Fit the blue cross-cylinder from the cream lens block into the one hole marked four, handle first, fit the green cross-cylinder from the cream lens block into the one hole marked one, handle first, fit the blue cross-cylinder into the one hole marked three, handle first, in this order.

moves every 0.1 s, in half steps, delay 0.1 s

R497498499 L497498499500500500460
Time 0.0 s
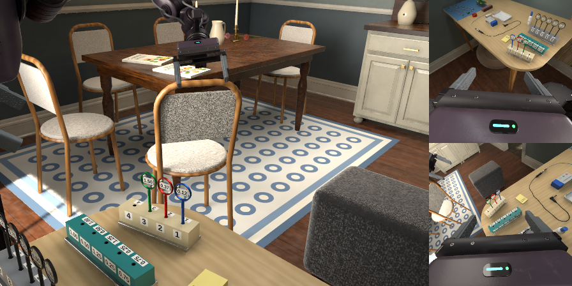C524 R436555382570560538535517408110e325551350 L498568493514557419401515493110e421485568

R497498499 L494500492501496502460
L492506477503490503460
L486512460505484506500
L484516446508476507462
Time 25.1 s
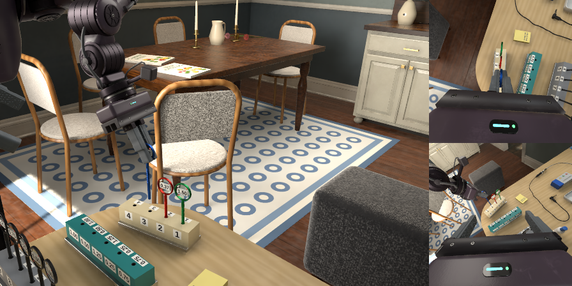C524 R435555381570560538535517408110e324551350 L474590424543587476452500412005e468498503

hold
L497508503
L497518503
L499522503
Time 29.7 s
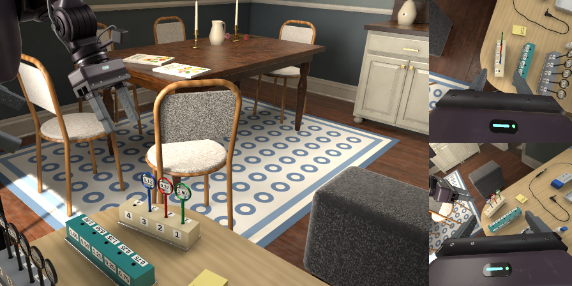C524 R435555381570560538535517408110e324551350 L460575432542587476451500413059e463486507

hold
hold
hold
hold
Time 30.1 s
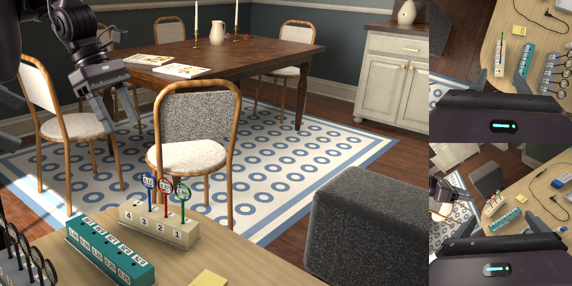C524 R435555381570560538535517408110e324551350 L460575432542587476451500413059e463486507

done
